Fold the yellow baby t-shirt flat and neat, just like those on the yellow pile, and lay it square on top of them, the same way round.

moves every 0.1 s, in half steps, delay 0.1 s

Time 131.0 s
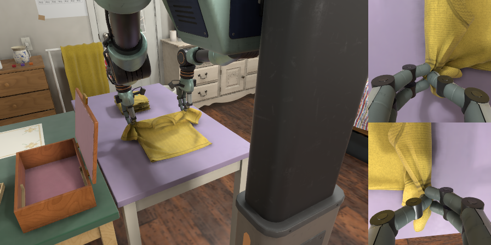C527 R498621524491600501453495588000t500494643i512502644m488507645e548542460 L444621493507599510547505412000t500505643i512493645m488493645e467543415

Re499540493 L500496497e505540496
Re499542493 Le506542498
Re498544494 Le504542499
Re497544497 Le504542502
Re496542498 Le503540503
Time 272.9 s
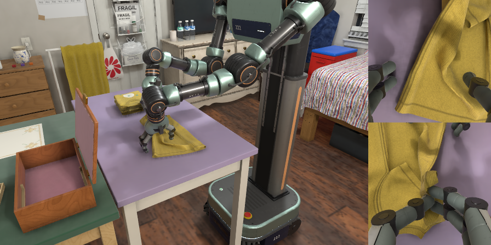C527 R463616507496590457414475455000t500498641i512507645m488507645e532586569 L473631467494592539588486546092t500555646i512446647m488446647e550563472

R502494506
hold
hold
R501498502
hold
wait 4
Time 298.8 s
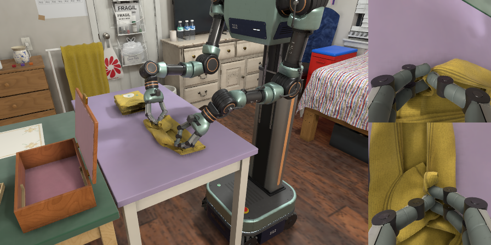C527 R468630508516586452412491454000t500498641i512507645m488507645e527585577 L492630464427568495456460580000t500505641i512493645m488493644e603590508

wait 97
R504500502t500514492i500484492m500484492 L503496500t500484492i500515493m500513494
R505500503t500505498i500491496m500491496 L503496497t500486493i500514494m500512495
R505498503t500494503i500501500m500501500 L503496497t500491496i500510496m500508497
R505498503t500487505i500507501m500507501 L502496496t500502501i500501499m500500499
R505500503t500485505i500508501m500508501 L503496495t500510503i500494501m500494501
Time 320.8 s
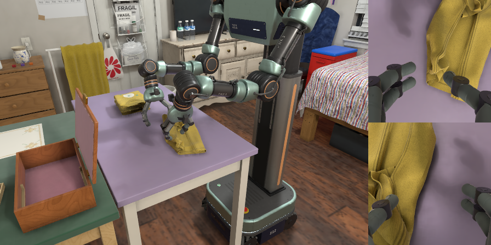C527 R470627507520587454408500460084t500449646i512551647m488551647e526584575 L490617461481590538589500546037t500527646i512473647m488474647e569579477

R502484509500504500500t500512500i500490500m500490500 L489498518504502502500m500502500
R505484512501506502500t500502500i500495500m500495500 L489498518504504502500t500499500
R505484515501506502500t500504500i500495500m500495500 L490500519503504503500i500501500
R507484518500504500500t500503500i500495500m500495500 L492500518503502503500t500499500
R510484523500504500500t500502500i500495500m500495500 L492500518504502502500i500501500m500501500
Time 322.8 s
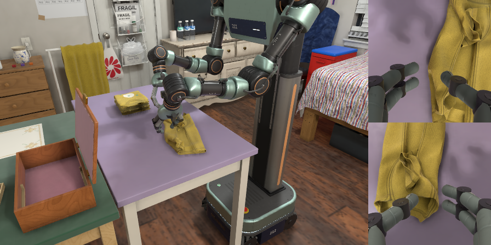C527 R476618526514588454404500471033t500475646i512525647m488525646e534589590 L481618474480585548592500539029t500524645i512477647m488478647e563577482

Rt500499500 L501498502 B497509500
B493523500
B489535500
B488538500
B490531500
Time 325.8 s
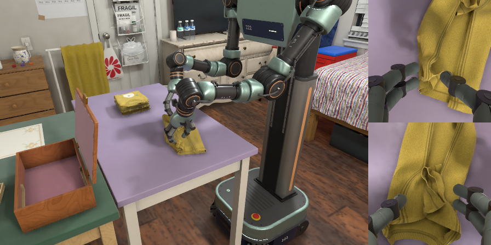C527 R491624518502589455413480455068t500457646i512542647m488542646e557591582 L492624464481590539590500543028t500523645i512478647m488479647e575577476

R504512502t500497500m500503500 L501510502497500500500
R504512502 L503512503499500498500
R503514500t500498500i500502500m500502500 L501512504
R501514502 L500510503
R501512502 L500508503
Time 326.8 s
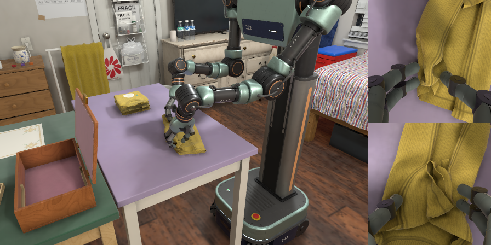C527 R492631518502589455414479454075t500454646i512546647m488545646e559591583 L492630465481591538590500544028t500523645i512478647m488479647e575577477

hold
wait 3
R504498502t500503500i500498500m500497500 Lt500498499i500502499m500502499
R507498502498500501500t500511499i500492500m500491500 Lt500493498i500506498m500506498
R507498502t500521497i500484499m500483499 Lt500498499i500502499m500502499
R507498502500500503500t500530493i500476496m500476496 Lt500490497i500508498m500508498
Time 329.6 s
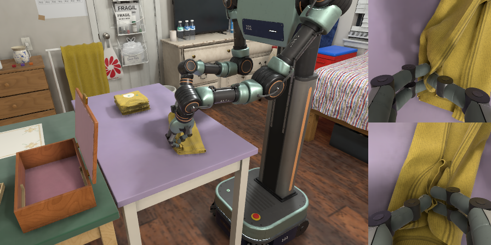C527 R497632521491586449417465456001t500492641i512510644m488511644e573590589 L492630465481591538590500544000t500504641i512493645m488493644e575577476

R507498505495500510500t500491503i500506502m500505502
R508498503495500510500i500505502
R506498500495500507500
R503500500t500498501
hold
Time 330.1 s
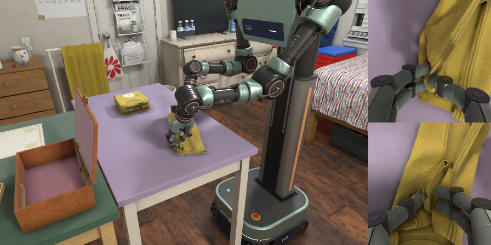C527 R499632522485583446420457458016t500483645i512516646m488516646e578589591 L492630465481591538590500544000t500504641i512493645m488493644e575577476

hold
hold
R499498498503500495500t500498500i500503500m500503500 L500496500
R496500498506502489500t500496500i500505500m500505500 L499494498500502503500
R494500500506502489500t500496500 L497492497
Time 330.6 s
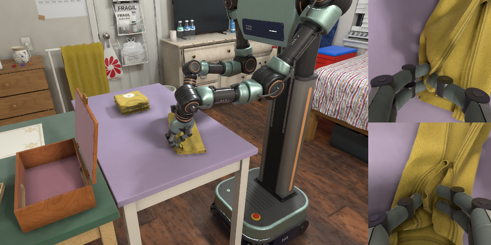C527 R498632522488584448418462457020t500481645i512518647m488518646e575590590 L491630465481590538590501543000t500504641i512493645m488493644e575577476

R496498498505500490500t500496500i500504500m500504500 L497492497500502503500
R497498497505500490500t500495500i500504500m500504500 L497492500501502504500
R495498497505502490500t500493500i500504500m500504500 L496490498501502504500
R496498498503502492500t500492500i500504500m500504500 L497490497500504503500
R496498498503500495500t500492500i500504500m500504500 L495490497498504504500
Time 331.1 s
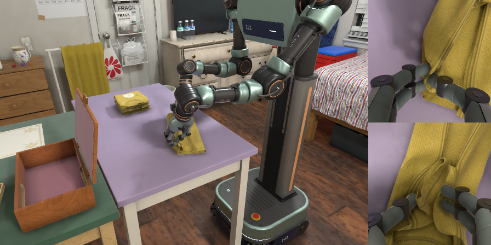C527 R496632521495587452415471456033t500474645i512524647m488524646e569591587 L490628464479590539591503541000t500504641i512493645m488493644e574576475

R497498497503500495500t500493500i500504500m500504500 L495492497500504506500
R497498497503502495500t500492500i500505500m500505500 L495490497501504504500
R496498498503502495500t500493500 L495492497501504504500
R496498498503500495500t500493500i500505500m500505500 L493492498500504506500
R496498498502500496500 L492494497500502506500
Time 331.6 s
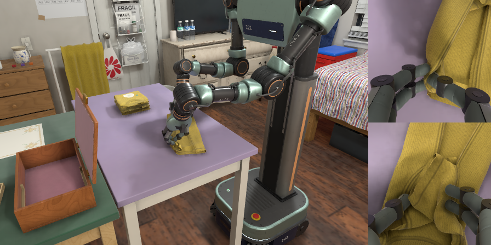C527 R495632520499589454413477456049t500464645i512530647m488530646e565591585 L488626463477589540592507537000t500504641i512493645m488493644e573576474

R496498498502500496500t500494500i500505500m500505500 L492494497501504507500
R496498498502502496500 L492496497501504507500
R497498497t500494500i500505500m500505500 L492496497500504506500
R499498498500500497500 L492496497500504506500
R496498498502500496500t500495500i500505500m500505500 L489496496501504507500
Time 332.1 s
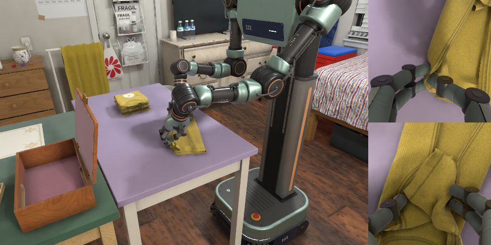C527 R494632520502589455412480457061t500458645i512536647m488536646e562591584 L485626462473587541593513534000t500504641i512493645m488493644e573575472

R496498498 L489498496501502507500
R496498498502502499500t500496500i500505500m500505500 L489498496500502506500
R497500500500504497500t500500501 L490496495498502507500
R497498500500504497500t500500501i500505500m500505500 L492496497500504506500
R496498498502502499500 L492498499500504506500
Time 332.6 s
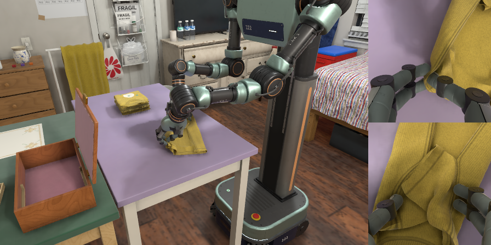C527 R492632519504590456411483459070t500455646i512542647m488542646e559591583 L481625461470586542593518531000t500504641i512493645m488493644e571573471

R496498498502502499500t500498500i500505500m500505500 L490498498500502506500
R496498498502502499500 L490500498500502506500
R497498500502502499500t500496500i500504500m500504500 L490500498500502506500
R497498500500502497500i500503500m500503500 L492500499498502504500
R496500501500502497500t500496500i500504500m500504500 L494502500500502503500
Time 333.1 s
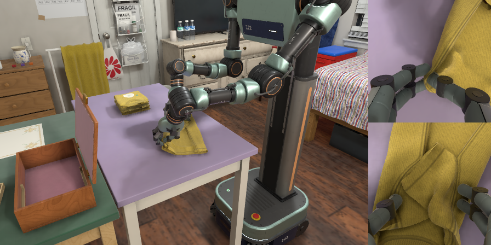C527 R491632519504590457409486460078t500452646i512547647m488547646e557591582 L478626460466584542593523529000t500504641i512493645m488493644e570572470

R496500501502502499500t500496500i500504500m500504500 L493504501500502503500
R496498498502502499500 L494504500498502504500
R496498498t500495500i500504500m500504500 L496502501
R497498500500502497500 L496502501500502503500
R497498500500504497500t500495500i500505500m500505500 L496502501500502503500
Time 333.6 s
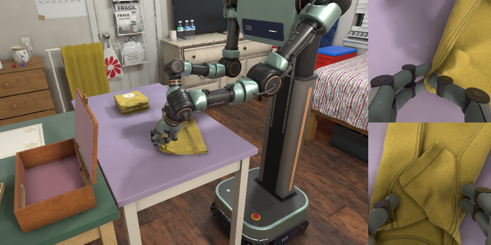C527 R489632518506591458408488462089t500446646i512552647m488552646e555591582 L476627460465584542593525527000t500504641i512493645m488493644e569571469

R497498500 L497502500
R497498500t500498500
hold
hold
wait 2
L504498502498502504500
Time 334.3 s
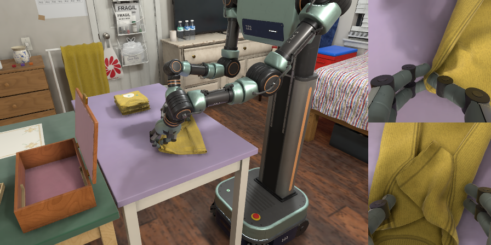C527 R489632518506591458408488463095t500444646i512555647m488555646e554591581 L475628460465584542593526527000t500504641i512493645m488493644e568570469

L506498500497502505500
L508498501497500508500
L511496501495500510500
L513498500495502510500
L511498501495502512500
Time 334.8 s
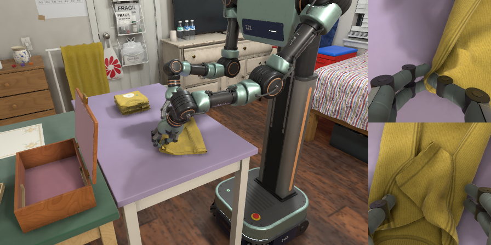C527 R489632518506591458408488463095t500444646i512555647m488555646e554591581 L477628460460583539591533525000t500504641i512493645m488493644e573575471

L513500500495502512500
L516498500495502512500
L516498500495502512500
L517500501495500512500
L520500501494500511500
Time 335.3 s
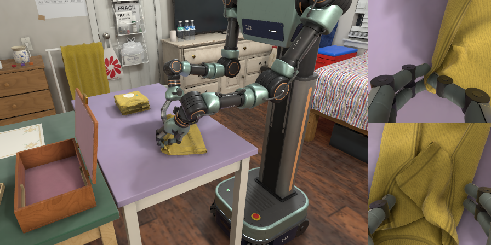C527 R489632518506591458408488463095t500444646i512555647m488555646e554591581 L480628460451579536587544521000t500504641i512493645m488493644e581581475

L520500501495500510500
L520502501495500510500
L520502501496500511500
L520502501497500508500
L521502500495500507500
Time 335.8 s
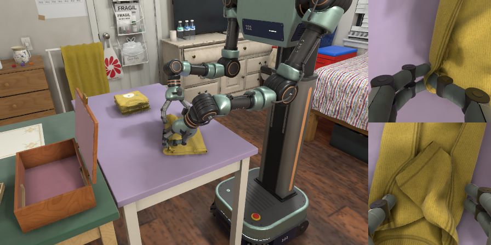C527 R489632518506591458408488463095t500444646i512555647m488555646e554591581 L485629460444576532583553519000t500504641i512493645m488493644e589585479

L518504500497500505500
L517504501
L517504501500498503500
L516504500497498503500
L516504500
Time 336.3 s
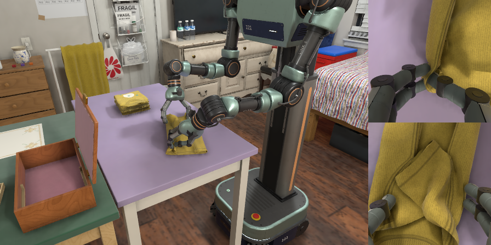C527 R489632518506591458408488463095t500444646i512555647m488555646e554591581 L489630460440574530580557519000t500504641i512493645m488493644e595587481

L511502501498500501500
L508502501
hold
hold
hold
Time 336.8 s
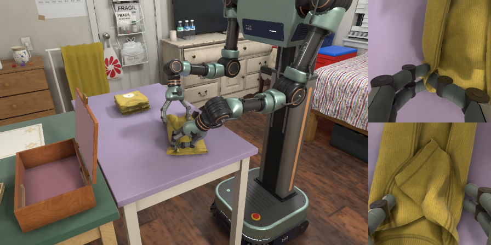C527 R489632518506591458408488463095t500444646i512555647m488555646e554591581 L491631460440574529580557518000t500504641i512493645m488493644e596588481

L497496500
L493496498
L490496498
L493498498t500486492i500515493m500515493
L496496498t500489495i500512495m500512495
L496496498t500491496i500510496m500510496
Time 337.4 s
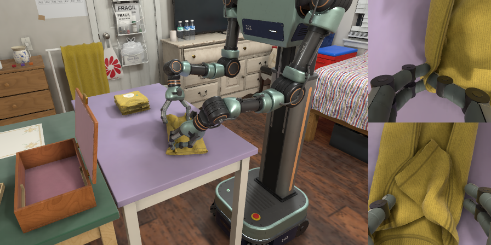C527 R489632518506591458408488463095t500444646i512555647m488555646e554591581 L489631459440574529580557518000t500504641i512493645m488493645e594587480

L497496500t500495498i500507497m500507497
L497496500t500505502i500498500m500498500
L497496500t500511503i500492501m500492501
L497496500t500512504i500492502m500492502
L498496501t500512503i500490502m500490502
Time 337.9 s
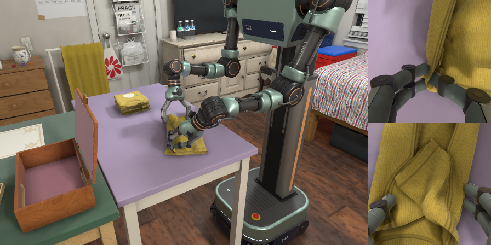C527 R489632518506591458408488463095t500444646i512555647m488555646e554591581 L488630459440574529580557518004t500511644i512489645m488489645e593586480

Lt500506501i500494501m500494501
L501494502t500505500i500495500m500495500
L503494500m500497500
L506496498t500503500i500497500m500497500
L512496495t500504500i500496500m500496500
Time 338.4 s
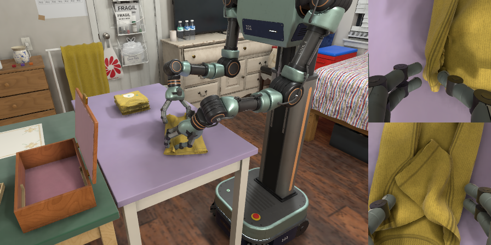C527 R489632518506591458408488463095t500444646i512555647m488555646e554591581 L488629459440574529580557518022t500520645i512481647m488481647e593586480

L517494496t500503500
L520494496t500503500i500497500m500497500
L520494496i500498500m500498500
L520492493
L525490492500496497500
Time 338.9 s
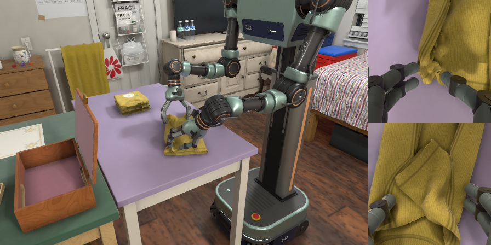C527 R489632518506591458408488463095t500444646i512555647m488555646e554591581 L492628457440574529580557518030t500524646i512477647m488477647e597588479

L528486492499492493500
L530482492499490490500
L535480491499490490500
L536476490499492490500
L538472489499492490500
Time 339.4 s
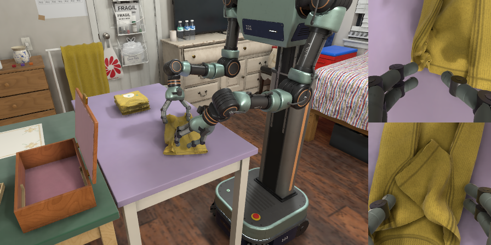C527 R489632518506591458408488463095t500444646i512555647m488555646e554591581 L500624455443579524582552524031t500525646i512477647m488477647e602589479

L542470488499490490500
L543470489498490489500
L543468489498490489500
L543470489498490491500
L544470486495490494500
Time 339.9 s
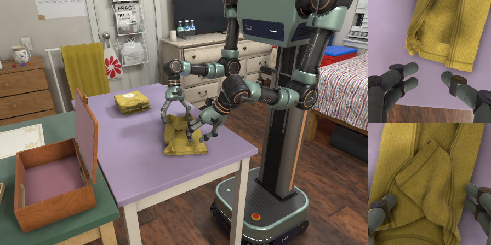C527 R489632518506591458408488463095t500444646i512555647m488555646e554591581 L512616451450584518584544531031t500525646i512477647m488477647e608590478

L542468488492488494500
L545466488489488494500
L545466488488488495500
L546466486488486495500
L546466486489486494500
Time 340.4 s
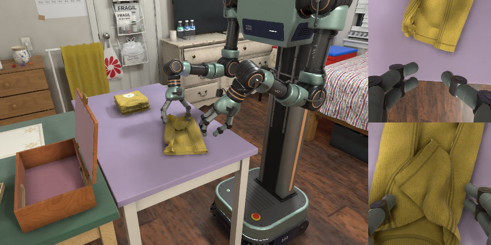C527 R489632518506591458408488463095t500444646i512555647m488555646e554591581 L524608447453588505583542537031t500525646i512477647m488477647e615591479

L548466485489488494500
L549462484488488495500
L551460485488486495500
L546464486490488495500
L530478492495494497500
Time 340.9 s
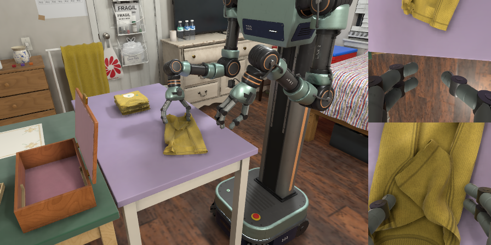C527 R489632518506591458408488463095t500444646i512555647m488555646e554590581 L537598442458590489580543543031t500525646i512477647m488477647e622590476

L511492498
hold
hold
R501494502
R501488502
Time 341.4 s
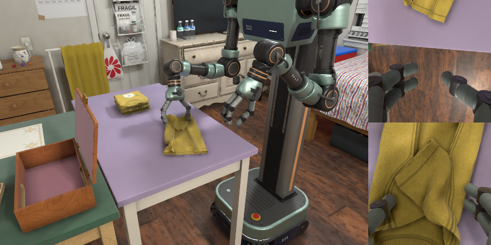C527 R489632518506591458408488463095t500444646i512555647m488555646e554590581 L539596442459590487579542544031t500525646i512477647m488477647e622590475

R501484502
R501482502
R500480503502500499500
R497478503
R494478502504502499500
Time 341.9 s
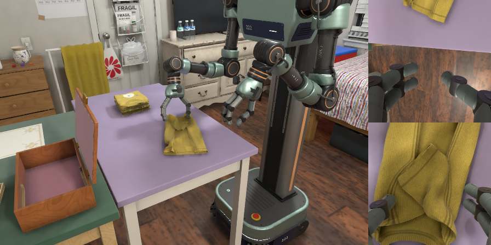C527 R488628518506591459408489463095t500444646i512555647m488555646e553590581 L539596442459590487579542544031t500525646i512477647m488477647e622590475

R493478501506506500500t500499500i500501500m500501500
R486478502510508502500
R477478501513508502500t500498500i500502500m500502500
R466476497514510501500
R458476497514510501500i500502500m500502500
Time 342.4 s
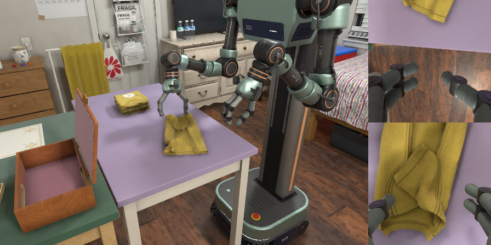C527 R484622519503594466406491467097t500442646i512556647m488556647e548589575 L539596442459590487579542544031t500525646i512477647m488477647e622590475

R448478497513510502500
R445482497513508502500t500498500m500502500
R442482497511508504500i500501500
R439482497511508504500i500501500
R442484497510508502500
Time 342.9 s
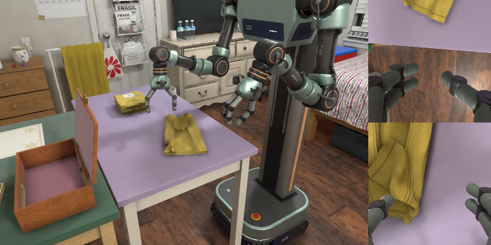C527 R469618518499597477404493475101t500440646i512558647m488558647e534584568 L539596442459590488579542544031t500525646i512477647m488477647e622590475

R448486497510506502500i500501500m500501500
R455488499507506502500
R462490499505504503500 L503498500
R479494500504502502500
R494496500
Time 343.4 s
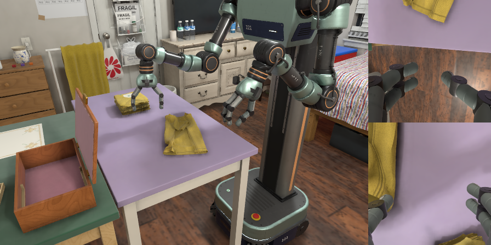C527 R455615517496599485402493479102t500440646i512559647m488559647e524578564 L539596441459590487579542544031t500525646i512477647m488477647e623590474

hold
hold
hold
B500501500
B500507500
B500517500
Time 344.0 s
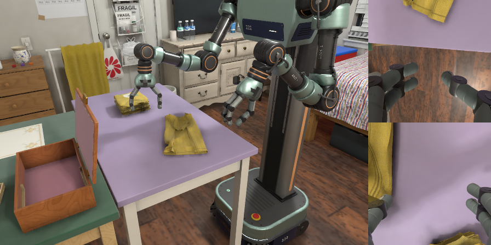C527 R455615517496599485402493479102t500440646i512559647m488559647e524578563 L540596441459590487579542544031t500525646i512477647m488477647e623590473

B499530500
B499542500
B499552500
B499559501
B499562501
